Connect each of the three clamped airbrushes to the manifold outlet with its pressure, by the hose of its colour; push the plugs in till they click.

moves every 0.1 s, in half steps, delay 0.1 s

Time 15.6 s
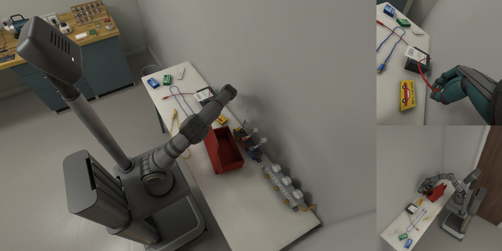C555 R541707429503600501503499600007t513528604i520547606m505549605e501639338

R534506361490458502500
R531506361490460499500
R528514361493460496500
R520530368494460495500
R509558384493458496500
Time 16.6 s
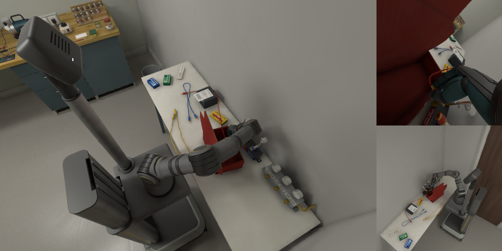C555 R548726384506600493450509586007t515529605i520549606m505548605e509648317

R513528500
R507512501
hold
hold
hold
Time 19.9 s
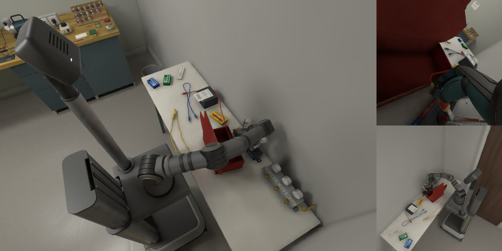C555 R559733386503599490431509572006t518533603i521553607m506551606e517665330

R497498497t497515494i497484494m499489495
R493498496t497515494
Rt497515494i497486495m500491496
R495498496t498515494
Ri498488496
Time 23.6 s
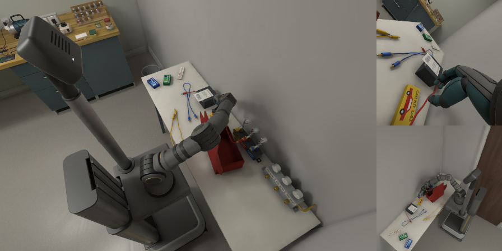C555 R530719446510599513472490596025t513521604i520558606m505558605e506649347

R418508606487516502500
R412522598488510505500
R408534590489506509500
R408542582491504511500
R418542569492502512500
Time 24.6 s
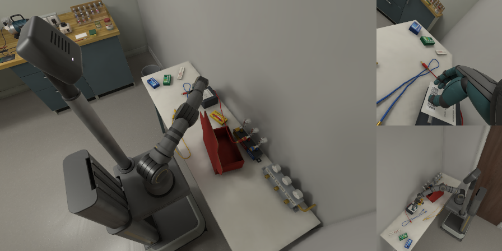C555 R500731476500600500480500598025t513521604i520558606m505558605e490662378

R497500500
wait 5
R503498497
hold
hold
hold
hold
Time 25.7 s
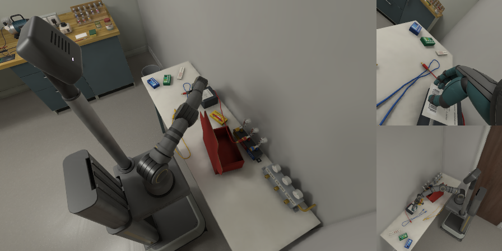C555 R500731476500600500480500598025t513521604i520558606m505558605e490662378

B500504500
B500516500
B500532499
B500545499
B500552499
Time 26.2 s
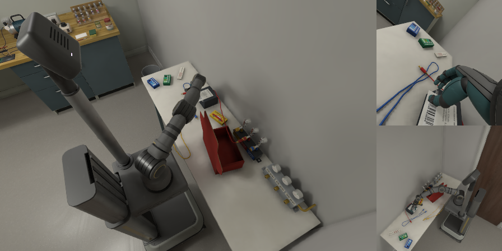C555 R495731486500600500480500598025t513521604i520558606m505558605e485662388

B499552499
B499545499
B500532499
B500516499
hold
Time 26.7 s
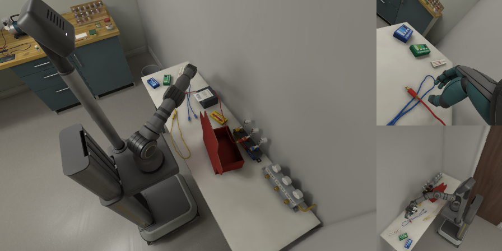C555 R486731505500600500480500598025t513521604i520558606m505558605e476662406

hold
hold
hold
hold
hold
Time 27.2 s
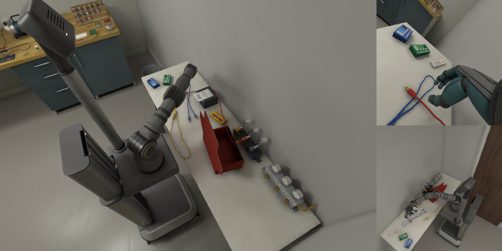C555 R486731504500600500480500598025t513521604i520558606m505558605e476662406

R496514499
R490532499
R481560497
R476578498500498500500
R473590498
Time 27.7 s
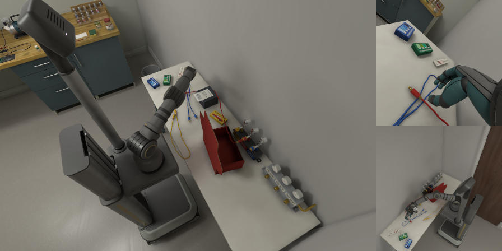C555 R484739504500600500480500598025t513521604i520558606m505558605e476665407

R474588499
R480572499
R490552497
R503532500
R512520502
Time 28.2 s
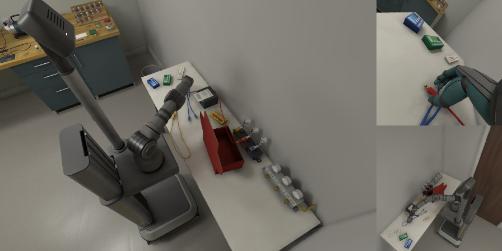C555 R480754504500600500479500598025t513521604i520558606m505558605e475673409

R519508506
R520504504
R517500501
hold
hold
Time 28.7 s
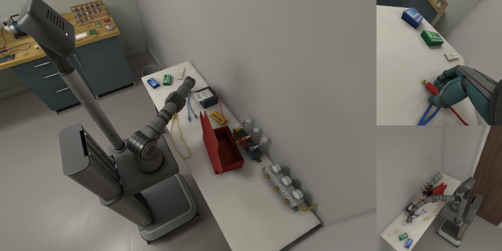C555 R483755505500600500479500598025t513521604i520558606m505558605e476677410

hold
hold
Rt500504500i500494500m500496500
R503498500
Ri500494500m500496500
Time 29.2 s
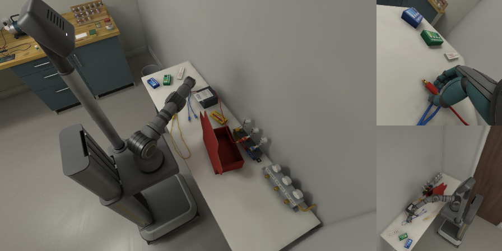C555 R483755505500600500479500598020t513523604i520554606m505556605e476677410

Rt500503500i500494500m500495500
Rt499503500i500494500
Rt499503500i500494499m500495500
Rt500499500i500498499m500495500
R501500498m500495500
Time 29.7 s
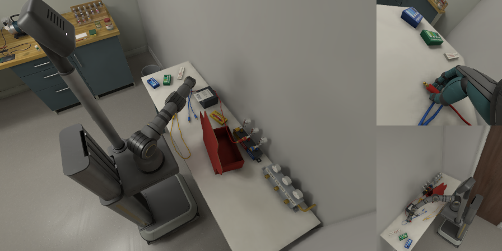C555 R484755505500600500479500598012t512525605i521548606m505550605e475677410

Rt501504499i499497499m500499499
Rt501511498i499494499m500497498
Rt501517496i498492498m500495497
Rt501517495i498492497m500494497
Rt501512496i498496498m499497498
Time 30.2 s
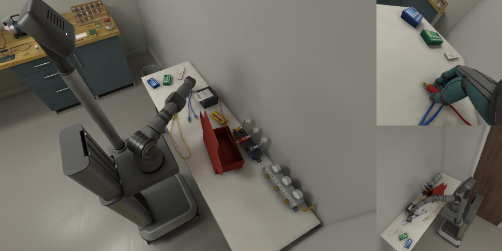C555 R484755505500600500479500598009t512526605i520547606m506549605e476677410

Rt501504498i500502499m499502499
Rt500498500i500507500m500505500
Ri500506500m500505501
Rt500497501i500505500m500504501
Ri500502500
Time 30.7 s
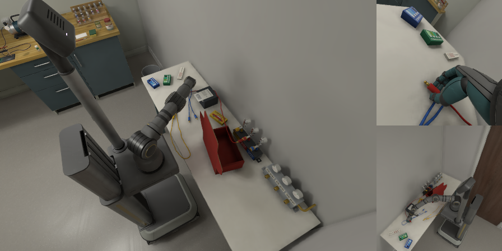C555 R484755505500600500479500598017t512525604i520554605m505554605e475677410

R504498498
R508498496
R511498496m501500500
R511498496m500499500
hold
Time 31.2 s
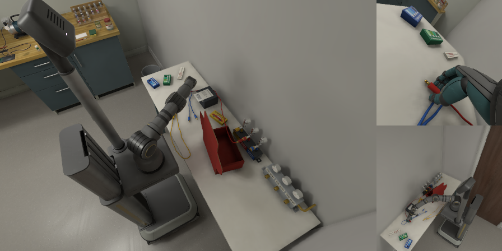C555 R485755505500600500479500598019t512523605i520555605m506555605e476677410

hold
hold
hold
hold
R506498502
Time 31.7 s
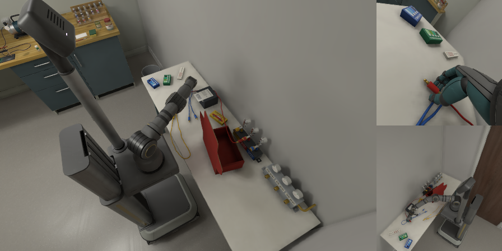C555 R485755505500600500479500598019t512523605i520555605m505555605e476677410

R510500503t500505500i500497500m500497500
R509500505t500507500i500495500m500495500
R505500504t500507500i500495500m500495500
Rt500507500i500495500m500494500
R500500503t500501499i500500499m500494499
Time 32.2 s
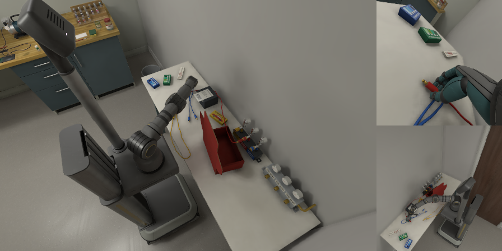C555 R486755506500600500479500598010t512528606i520551606m505550606e475680410

R500500500t501507498i499496499m500497499
Rt501515495i499493498m500494497
Rt502521493i498490497m499492496
Rt502521493i498490497m499491496
hold
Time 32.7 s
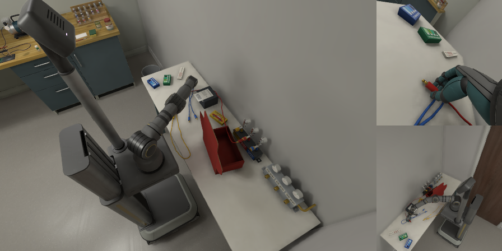C555 R486755506500600500479500598007t512530605i520550606m505549606e475680411

hold
R501486498
R504468498500502500500
R508438499500506500500
R516412500500512500500
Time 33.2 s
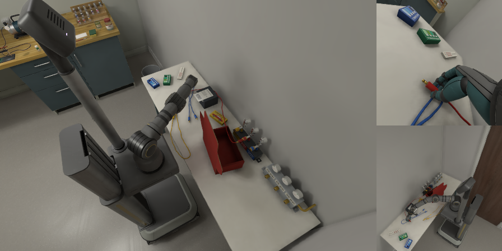C555 R487751506500600500480500598007t512530605i520551606m505549606e475677410

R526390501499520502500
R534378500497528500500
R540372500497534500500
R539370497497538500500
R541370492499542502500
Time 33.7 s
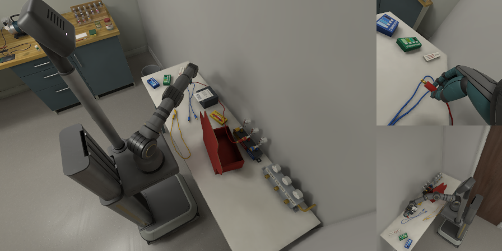C555 R494726506500600498500502600007t512530605i520551606m505549606e473662408

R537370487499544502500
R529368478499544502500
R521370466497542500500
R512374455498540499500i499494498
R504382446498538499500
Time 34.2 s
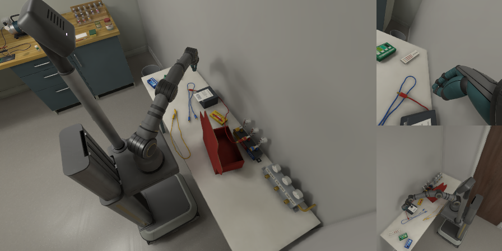C555 R499699501498600498532503595000t513540602i519545605m505544604e467648403

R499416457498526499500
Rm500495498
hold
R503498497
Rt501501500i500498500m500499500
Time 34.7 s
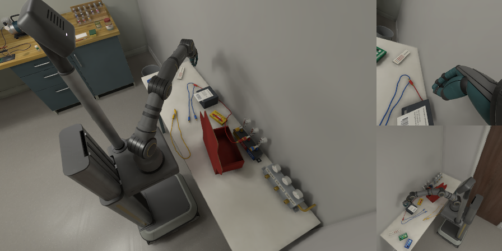C555 R499688496499600497542503591000t513540602i519545605m505544604e463641399

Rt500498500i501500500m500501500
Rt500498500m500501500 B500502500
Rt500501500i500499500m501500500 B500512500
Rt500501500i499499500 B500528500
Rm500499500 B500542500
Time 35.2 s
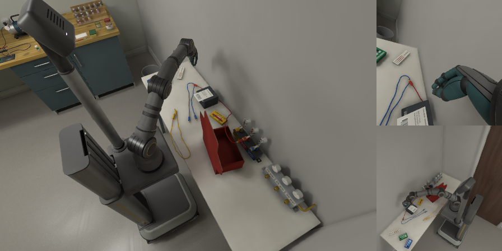C555 R497688500498600497542503591000t513538603i520545605m505545605e461641404

B500550500
B500551501
B500544501
B500530500
B500513500
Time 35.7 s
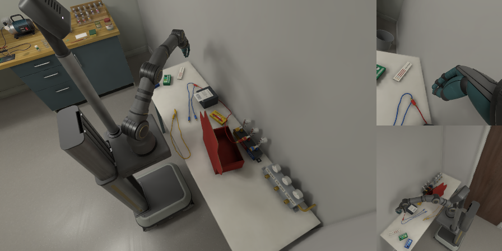C555 R486689523499600497542504591000t513537603i520546605m505545605e451641425

hold
hold
hold
hold
hold
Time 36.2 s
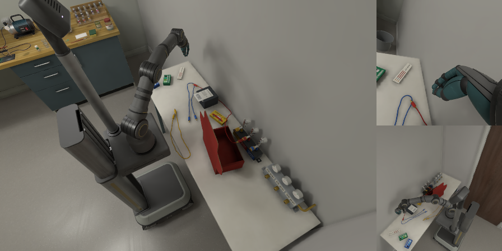C555 R486688522499600497542503591000t513537603i520546605m505545605e450641425

hold
R505510497
R511526499500502500500t500497501i500502500m500503500
R521550497500504500500t500489501i501508500m500509500
R529570496501508498500t500484501i501512500m500513501
R535592496503510500500i500510500
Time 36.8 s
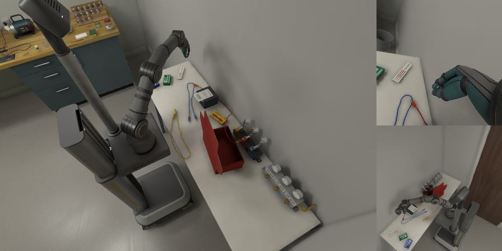C555 R488694522499600497543503590006t513532604i520550605m505550605e452642426

R539604497503510500500
R544614495503510500500t500496500
R544614495503510500500i500501500
R544614495503510500500
R544614495501510498500
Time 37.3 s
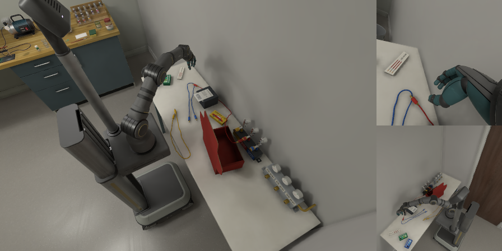C555 R496716522499600499550502587025t513521604i520558605m505558606e456650430

R541610495501510498500
R535604496501508498500
R529596496501508498500
R524586497
R515568497501504498500
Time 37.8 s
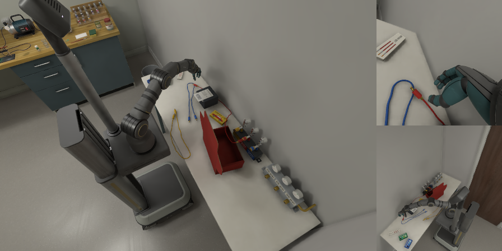C555 R504740521499600499555501583025t513521605i520558605m505558606e459663435

R507548498
R501526498
hold
hold
hold
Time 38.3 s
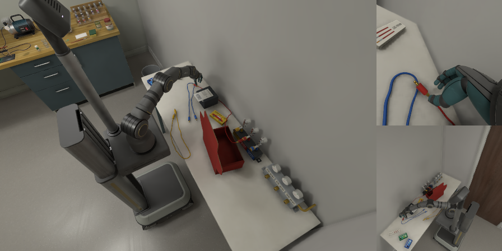C555 R505748521500600500557500582025t513521605i520558605m505558606e460667436

R497506500503498505500
R496512502506496508500
R493522502508494512500
R495528503509494511500
R496530502508496509500
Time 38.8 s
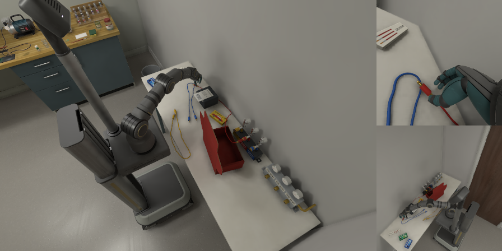C555 R504751522494600503554500584025t513521605i520558605m505558606e463669435

R497528500
R500518497
hold
hold
hold
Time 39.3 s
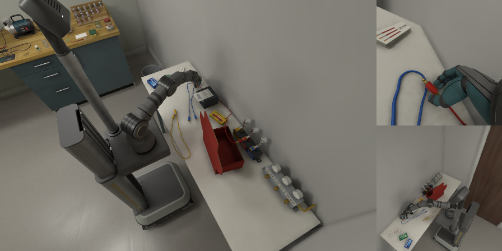C555 R504755522492600505553500584025t513521605i520558605m505558606e464672434

hold
Rt500503500i500498500m500497500
R502498501t500506500i500495500m500494500
hold
Rt500505500i500495500m500494500
Rt500504500i500495500m500494500
Rt500504500i500495500m500494500
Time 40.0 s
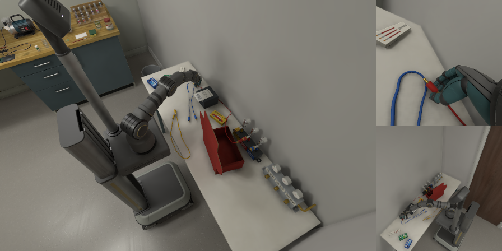C555 R504755523492600505553500585012t513527605i520552605m505550606e464672434

Rt499500500i500499500m500494500
Rt500502499i500498499m500499499
Rt501509498i499496499m500497498
Rt501516495i499493498m500495497
Rt502518493i498492497m500493496
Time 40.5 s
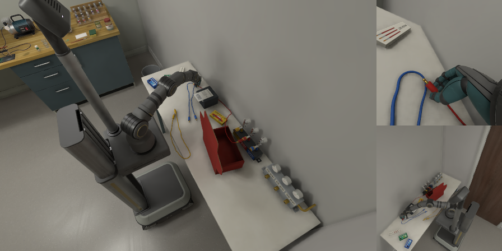C555 R504755523492600505553500584008t513528605i520550606m505548606e464672434

Rt501517494
Ri498491497m499491496
hold
Rt502516494
hold
